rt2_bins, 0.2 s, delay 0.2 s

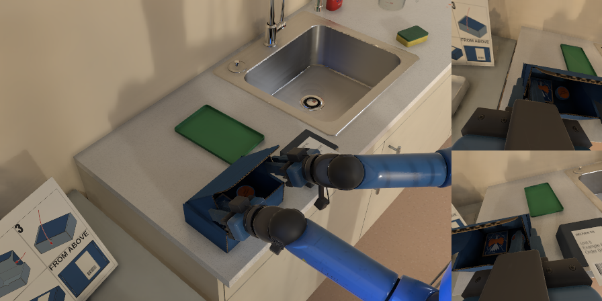R 535 -58 132, 84 -21 -50, -24 -97 0, 18. L 582 132 132, 84 -21 -51, -24 -97 0, 18. Base. Camera 189 737 1049, 37 -60 -71, -87 -49 -3

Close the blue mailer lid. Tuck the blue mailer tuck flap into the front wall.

0 124 113 138 134 140 147 247 109 124 145 147 129 115 103 128 128 128
